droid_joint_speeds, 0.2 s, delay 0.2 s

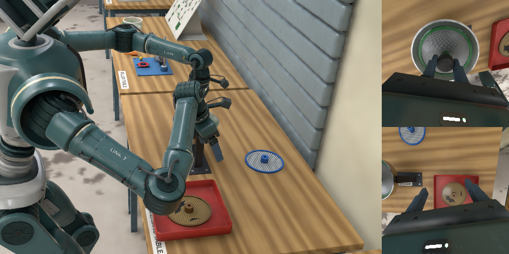R joints 59 48 -53 119 -122 98 54, 476 -201 211, 39 3 -92, 6 -100 -1, 90. L joints 85 15 -87 70 -95 90 -164, 540 58 164, -1 0 -100, -63 -78 1, 37. Torso joints 406. Base. Camera -26 -1187 941, 35 78 -52, 93 -37 6

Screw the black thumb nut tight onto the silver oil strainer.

[0.00, 0.00, 0.00, 0.00, 0.00, 0.00, 0.00, 0.18, -0.03, 0.02, 0.05, 0.03, -0.04, 0.01, 2.22, 0.53, 0.000, 0.000, 0.000, 0.00]
